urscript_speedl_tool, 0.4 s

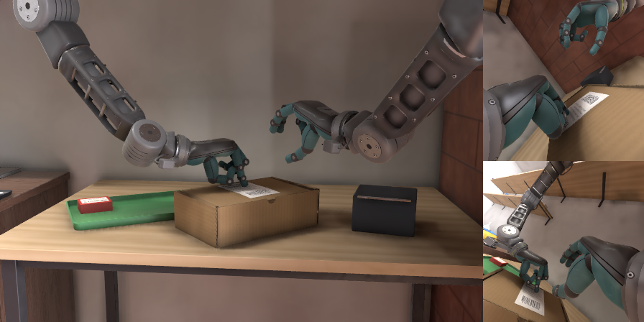R 82 131 959, -47 61 63, -33 -79 52, 50, tips 15 14 124, 24 79 125, 6 79 125, -10 40 66. L 2 228 1053, 56 79 24, -74 61 -28, 0, tips 21 -44 80, 17 -47 124, 6 -44 74, -10 -40 66. Base. Camera 1095, 0 17 99, 100 0 0

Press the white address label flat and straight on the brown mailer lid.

speedl(in_tool([0.000, 0.000, 0.000, 0.00, 0.00, 0.00]), a=5) # right
rq_move(123) # right
set_thumb([0.000, 0.000, 0.000]) # right
set_index([0.000, 0.000, 0.000]) # right
set_middle([0.000, 0.000, 0.000]) # right
set_ring([0.000, 0.000, 0.000]) # right
speedl(in_tool([-0.027, -0.065, -0.164, 0.00, 0.00, 0.00]), a=5) # left
rq_move(255) # left
set_thumb([0.000, 0.000, 0.000]) # left
set_index([0.001, 0.004, -0.001]) # left
set_middle([0.000, 0.000, 0.000]) # left
set_ring([0.000, 0.000, 0.000]) # left
set_base([0.000, 0.000, 0.000])
